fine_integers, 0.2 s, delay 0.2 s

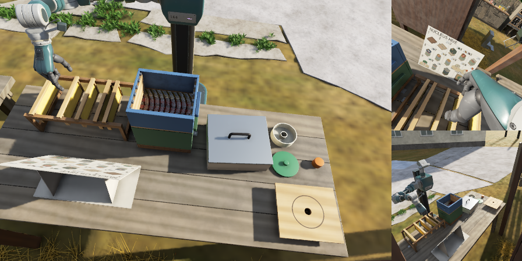R 564 -378 338, -13 21 -97, 99 -8 -15, 49, tips 15 3 125, 15 91 126, 6 44 74, -10 40 66, -21 39 60. Base. Camera 1139 140 1052, -50 0 -87, -9 99 5
56360,-37793,33823,-21360,-19476,-638,4918,1500,306,12463,1519,9081,12569,600,4367,7430,-973,3992,6647,-2140,3902,5968,0,0,0

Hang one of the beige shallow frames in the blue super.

55051,-34607,30108,-16622,-24361,-545,2439,1494,2157,12447,1517,7494,12528,599,4365,7418,-974,3996,6622,-2132,3892,5951,2,0,0
